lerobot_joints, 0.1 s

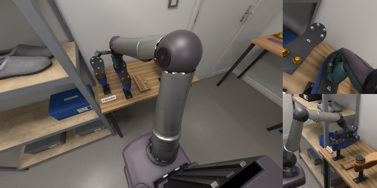R joints 20 20 30 92 -24 36 22, 609 41 168, -1 0 -100, 100 -3 -1, 5, tips 18 33 106, 19 61 107, 7 45 63, -10 43 56, -22 42 51. Torso joints 508. Base. Camera 10 123 626, 56 -25 -79, -40 -91 0
{"j1.pos": 20.1, "j2.pos": 20.2, "j3.pos": 30.4, "j4.pos": 91.8, "j5.pos": -24.5, "j6.pos": 36.1, "j7.pos": 22.5, "grip.pos": 5, "thumb_x.pos": 17.7, "thumb_y.pos": 32.6, "thumb_z.pos": 106.0, "index_x.pos": 18.6, "index_y.pos": 60.6, "index_z.pos": 107.0, "middle_x.pos": 6.5, "middle_y.pos": 44.9, "middle_z.pos": 63.0, "ring_x.pos": -10.2, "ring_y.pos": 43.4, "ring_z.pos": 55.6, "little_x.pos": -22.2, "little_y.pos": 42.1, "little_z.pos": 50.6, "t1.pos": 507.8, "forward.pos": 0.0, "left.pos": 0.0, "turn_left.pos": 0.0}

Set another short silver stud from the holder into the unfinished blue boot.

{"j1.pos": 1.1, "j2.pos": 20.7, "j3.pos": 16.0, "j4.pos": 89.3, "j5.pos": -41.5, "j6.pos": 49.7, "j7.pos": 65.7, "grip.pos": 0, "thumb_x.pos": 17.9, "thumb_y.pos": 39.9, "thumb_z.pos": 102.9, "index_x.pos": 20.0, "index_y.pos": 51.4, "index_z.pos": 102.7, "middle_x.pos": 6.6, "middle_y.pos": 44.6, "middle_z.pos": 62.8, "ring_x.pos": -10.5, "ring_y.pos": 42.8, "ring_z.pos": 55.9, "little_x.pos": -21.8, "little_y.pos": 42.1, "little_z.pos": 50.5, "t1.pos": 507.5, "forward.pos": -0.1, "left.pos": -0.1, "turn_left.pos": 0.0}
